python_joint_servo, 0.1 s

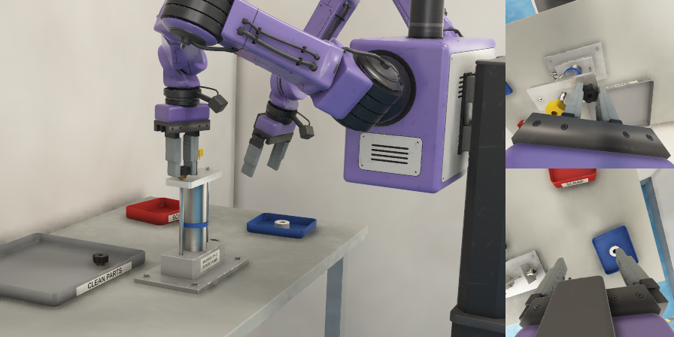R joints 152 3 15 127 -59 -19 81, 466 -176 983, 34 -3 -94, -10 -99 0, 94. L joints 129 47 51 117 -44 -86 62, 444 184 1038, 0 0 -100, 35 94 0, 26. Torso joints 800. Base. Camera -411 1482 1348, 47 -86 -19, -88 -48 3
right.servo_j([2.661, 0.048, 0.265, 2.209, -1.025, -0.336, 1.420])
right.gripper.move(0.094)
left.servo_j([2.258, 0.814, 0.897, 2.033, -0.774, -1.498, 1.085])
left.gripper.move(0.026)
torso.move(0.800)
base.move(0.000, 0.000, 0.000)

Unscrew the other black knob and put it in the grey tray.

right.servo_j([2.659, 0.046, 0.264, 2.208, -1.027, -0.333, 1.421])
left.servo_j([2.360, 0.749, 0.776, 2.035, -0.737, -1.394, 1.649])
left.gripper.move(0.000)
